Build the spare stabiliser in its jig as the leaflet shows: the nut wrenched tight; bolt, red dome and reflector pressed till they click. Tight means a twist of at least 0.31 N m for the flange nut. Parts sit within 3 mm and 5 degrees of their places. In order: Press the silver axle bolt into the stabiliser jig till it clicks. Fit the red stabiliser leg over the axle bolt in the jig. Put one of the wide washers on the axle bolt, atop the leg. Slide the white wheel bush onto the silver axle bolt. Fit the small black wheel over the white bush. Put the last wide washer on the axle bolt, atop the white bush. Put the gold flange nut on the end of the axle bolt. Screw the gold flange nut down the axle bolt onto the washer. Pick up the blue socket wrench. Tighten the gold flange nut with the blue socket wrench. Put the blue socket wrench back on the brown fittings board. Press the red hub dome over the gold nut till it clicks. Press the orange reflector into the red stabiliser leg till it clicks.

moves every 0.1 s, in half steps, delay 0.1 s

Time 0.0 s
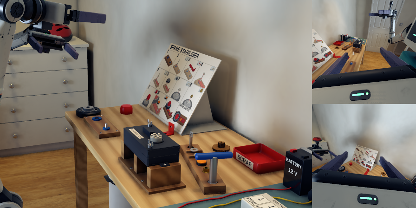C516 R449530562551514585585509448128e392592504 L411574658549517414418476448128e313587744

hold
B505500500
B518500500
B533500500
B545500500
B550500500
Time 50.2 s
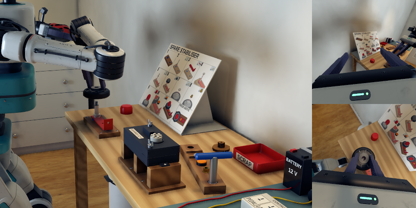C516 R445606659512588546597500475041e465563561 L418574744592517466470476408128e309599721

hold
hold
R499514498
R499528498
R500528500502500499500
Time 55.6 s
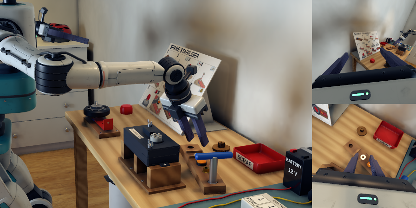C516 R531622563535587536572501430044e438560510 L418574744592517466470476408128e309599721

hold
hold
R503512503500502500500
R504524507
R505534509
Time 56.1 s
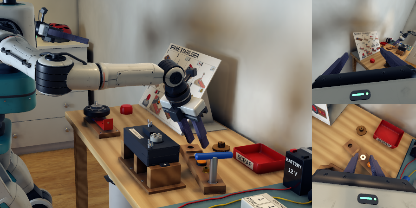C516 R531625564535587536571500429044e439561510 L418574744592517466470476408128e309599721

R506534506
R506532506
R506524504
R503514501
hold
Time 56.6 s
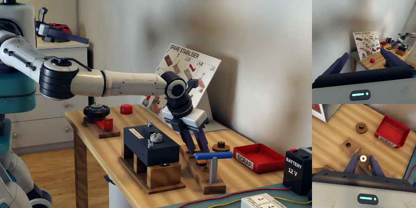C516 R533632565535587536571500429044e441563512 L418574744592517466470476408128e309599721

hold
R500500500500500500460
R500500500500500500460
R500500500500500500460
hold
R500500500500500500464
hold
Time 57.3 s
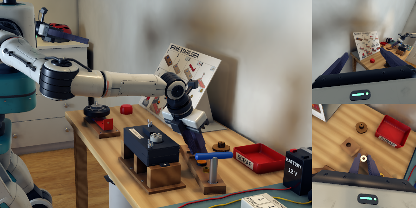C516 R533632565535587536571500429024e441564512 L418574744592517466470476408128e309599721

hold
hold
hold
hold
R500482500
R497464503
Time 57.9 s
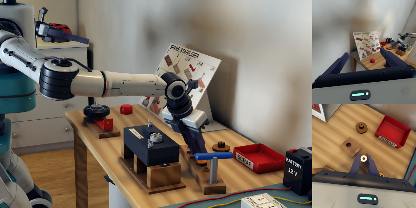C516 R533631565535587536571500429024e440563512 L418574744592517466470476408128e309599721

R486452515500498500500
R471450528
R448462553500496500500
R428476571500492500500
R421486580501492502500
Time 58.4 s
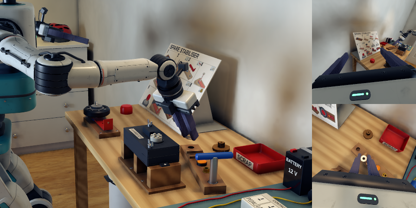C516 R522620577535586536573499432024e437560509 L418574744592517466470476408128e309599721

R419486581501492502500
R417486583501492502500
R417486583500492500500
R419486583500492500500
R419486583501492502500e523500518
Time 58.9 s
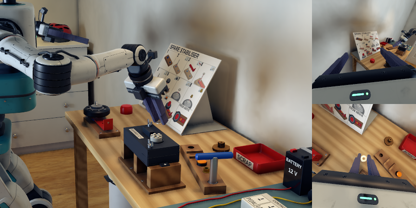C516 R502616598532587538577499436024e438560509 L418574744592517466470476408128e309599721

R417486583501492502500e529502526
R419484581501492502500e538502538
R419486581501492502500 Le496498499
R419486583500492500500
R419486583500492500500
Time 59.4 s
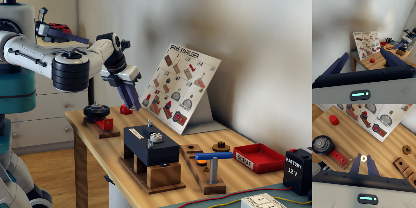C516 R479612621529587541582500442024e447560518 L418574744592517466470476408128e308598721

R417486583501492502500
R417484581501492502500
R421486580500492500500
R430500571502492499500
R444516556502494499500
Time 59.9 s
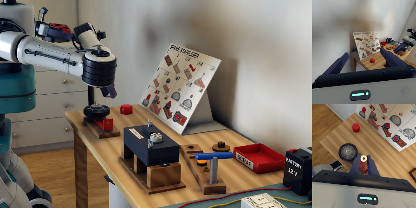C516 R455609645526587543586500449024e462564547 L418574744592517466470476408128e308598721

R468528531501496502500
R489530512
R498520501
hold
hold
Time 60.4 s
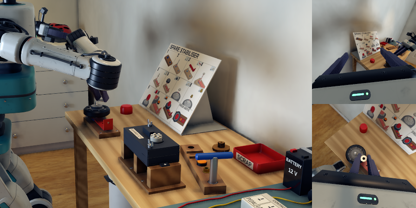C516 R451614650524587544587501450024e463568552 L418574744592517466470476408128e308598721

hold
R492502515
R484502528499500498500
R477502535
R477502535
R484508528
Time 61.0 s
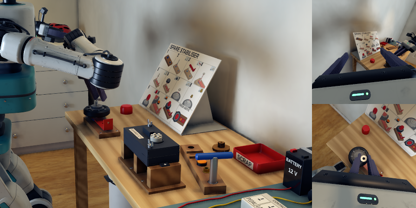C516 R447615656525587543587499450024e464569562 L418574744592517466470476408128e308598721

R487512519502500499500e501500523
R492516509e499504509
R499518503
R500520500
R500518500
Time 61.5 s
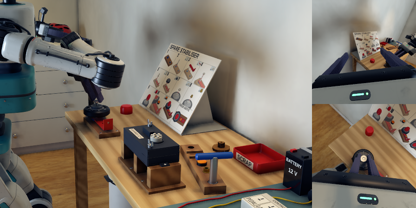C516 R445619659526586544587500450024e464571564 L418574744592517466470476408128e308598721

R500510500
hold
hold
R500500500500500500513
hold
hold
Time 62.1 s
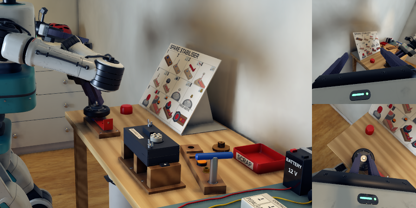C516 R445621659526586544587500450028e464572564 L418574744592517466470476408128e308598721

R500498500
hold
hold
hold
R500484500
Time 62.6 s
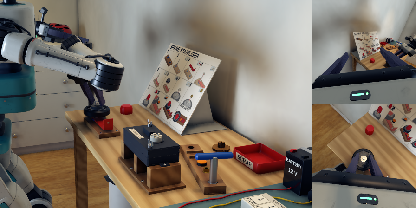C516 R445621659526586544587500450037e464572564 L418574744592517466470476408128e308598721

R503464497500502500493
R519448486500506500500
R537442471498512501500
R563458448498520501500
R585478431500526500500
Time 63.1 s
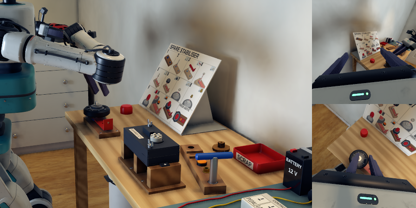C516 R451609655528586542583500445033e465566562 L418574744592517466470476408128e308598721

R592488420502530499500
R586492416500532500500
R581496411500534500500e473486416
R577500406499534498500e468484420
R571502402499532498500
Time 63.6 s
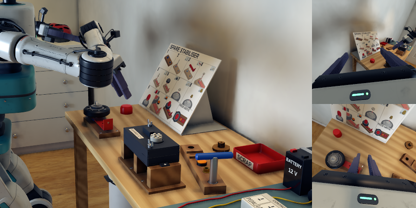C516 R475606631539586532563500422030e459562538 L418574744592517466470476408128e308598721

R569502402500532500500
R569504402500532500500
R569506400497530499500
R568508398497530499500
R569508400500530500500
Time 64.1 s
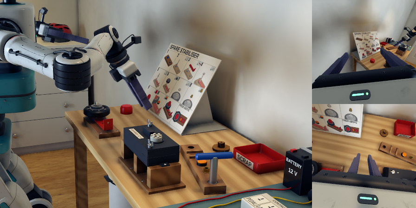C516 R494608603547586519537500407030e448560519 L418574744592517466470476408128e308598721

R567508401500528500500
R567508401499528498500
R567508401499528498500e473488475
R567508401499528498500e479488481
R567508401500528500500
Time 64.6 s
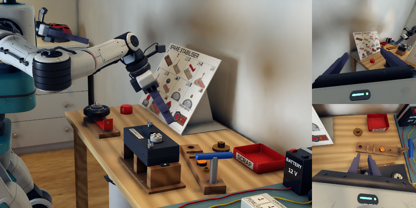C516 R512610574551586506511500401030e438558509 L418574744592517466470476408128e308598721

R567510401500528500500
R566512399499530498500
R563516402499530498500
R553530418499526498500
R541542438497522499500
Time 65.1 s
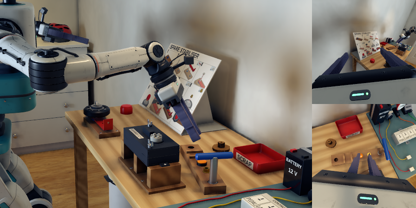C516 R530614547550586492483501401030e436558507 L418574744592517466470476408128e308598721

R523542465497514499500
R507536489
R501518497
R500506500
hold
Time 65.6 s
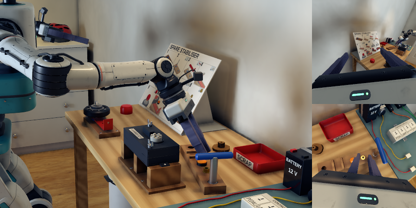C516 R534622540550586487475500403030e437561509 L418574744592517466470476408128e308598721

hold
R503512501
R506526500
R508534499500498500500
R508534499
R508532498
